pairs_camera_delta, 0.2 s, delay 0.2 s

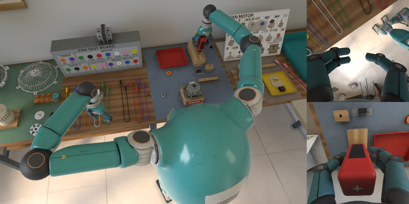R 309 -373 1294, 1 52 85, -99 15 -8, 53, tips 0 -35 146, 12 34 147, -12 35 147. L -251 80 969, 2 53 85, 90 36 -25, 32, tips 0 25 130, 12 -24 131, -12 -24 131. Base. Camera 1068, -1 -52 -85

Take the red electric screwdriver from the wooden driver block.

R: position x=+0 y=+0 z=+0 rotation rx=+0.1 ry=-0.1 rz=+0.0 grip=-11 thumb thumb_x=+0 thumb_y=+5 thumb_z=+0 index index_x=+0 index_y=-6 index_z=+0 middle middle_x=+0 middle_y=-5 middle_z=+0 | L: position x=+0 y=+0 z=+0 grip=+1 thumb thumb_x=+0 thumb_y=+0 thumb_z=+0 index index_x=+0 index_y=+0 index_z=+0 middle middle_x=+0 middle_y=+0 middle_z=+0 | base forward=+0 left=+0 turn_left=+0.0
